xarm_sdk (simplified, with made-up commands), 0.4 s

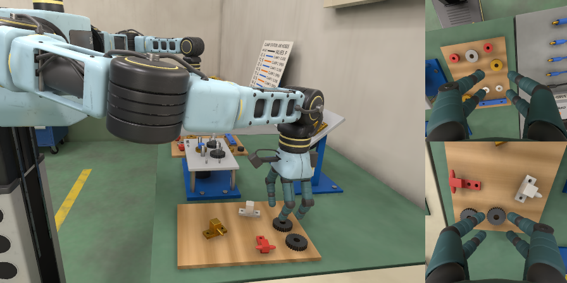R 554 -266 58, 0 -1 -100, -6 100 -1, 35, tips 19 -26 131, 19 26 131, -19 26 131, -19 -26 131. L 406 313 137, 0 0 -100, 16 99 0, 36, tips 19 26 131, 19 -26 131, -19 -26 131, -19 26 131. Base. Camera 308 -759 392, 16 93 -34, 99 -16 3
right.set_servo_cartesian([553.7, -266.1, 58.1, -179.7, -0.1, -176.5])
right.set_gripper_position(267)
right.move_thumb(18.9, -25.5, 130.9)
right.move_index(18.6, 25.8, 131.0)
right.move_middle(-18.6, 25.6, 131.1)
right.move_ring(-18.6, -25.9, 131.1)
left.set_servo_cartesian([405.8, 312.6, 137.4, -179.8, 0.0, 170.6])
left.set_gripper_position(273)
left.move_thumb(18.6, 25.9, 131.2)
left.move_index(18.6, -26.2, 131.1)
left.move_middle(-18.6, -26.2, 131.1)
left.move_ring(-18.6, 25.8, 131.2)
base.move(0.0, 0.0, 0.0)

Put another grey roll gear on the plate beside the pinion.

right.set_servo_cartesian([553.9, -265.5, 44.9, -180.1, 0.0, -176.5])
right.set_gripper_position(270)
right.move_thumb(18.9, -24.9, 130.8)
right.move_index(18.6, 25.5, 131.0)
right.move_middle(-18.6, 25.9, 131.1)
right.move_ring(-18.6, -25.9, 131.0)
left.set_gripper_position(272)
left.move_thumb(18.6, 25.4, 131.3)
left.move_index(18.6, -25.8, 131.5)
left.move_middle(-18.6, -25.8, 131.5)
left.move_ring(-18.6, 25.8, 131.4)
base.move(-0.1, -0.1, 0.0)
